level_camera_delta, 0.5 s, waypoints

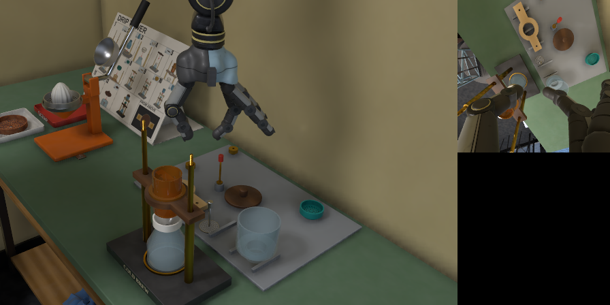R -22 493 911, -1 100 -1, 98 1 18, 37, tips 0 -33 175, 30 124 157, 0 28 178, -30 125 157. Base. Camera 771, 3 51 86, 100 -6 0

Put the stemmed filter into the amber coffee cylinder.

R520607530501500499498t500502500i500501499m500500500r500500499 B500500500
